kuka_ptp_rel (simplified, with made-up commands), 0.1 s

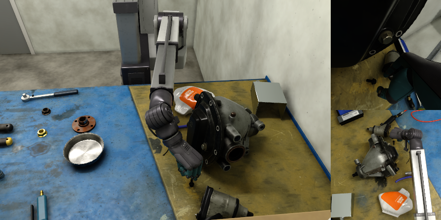R joints 98 94 308 36 -67 -75, 26 -875 965, -4 -23 -97, 83 -55 10, 11, tips 15 26 122, 15 69 123, 6 37 87, -9 32 79, -18 32 70. Torso joints 598. Camera -97 -1334 1703, 6 73 -69, 100 -8 0

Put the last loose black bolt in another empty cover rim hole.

PTP_REL {A1 -0.46, A2 -0.21, A3 2.0, A4 -1.33, A5 -0.10, A6 -0.50}
GRIP(10.7)
